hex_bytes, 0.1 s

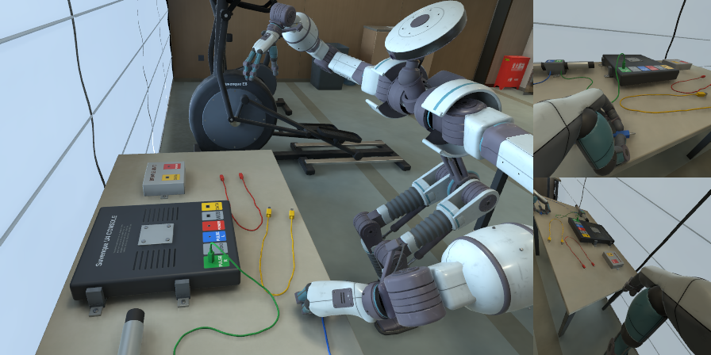R 2 345 1528, 0 100 0, -73 0 -68, 119, tips 21 -14 152, 30 130 154, 6 130 154. L 149 633 582, -3 82 57, 100 -1 7, 0, tips 24 -43 132, 27 -70 135, 9 -54 89. Base. Camera 635, 2 48 88, 100 -5 0

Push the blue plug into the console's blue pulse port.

8008008008008008000008008008008008008008008008008258017CC800800800FFF8077F18058088108048007FE7EA800800800
